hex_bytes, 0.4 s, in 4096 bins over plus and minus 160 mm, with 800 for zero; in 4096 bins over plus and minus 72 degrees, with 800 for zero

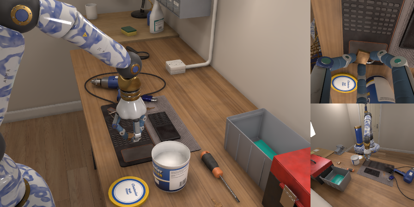R -74 628 806, 1 100 0, 99 -1 -11, 24, tips 0 -22 145, 24 12 147, -10 4 144. Camera 700, 0 53 85, 100 0 0

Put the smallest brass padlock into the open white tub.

6D595D505802805721EF9800800800800800800800800800
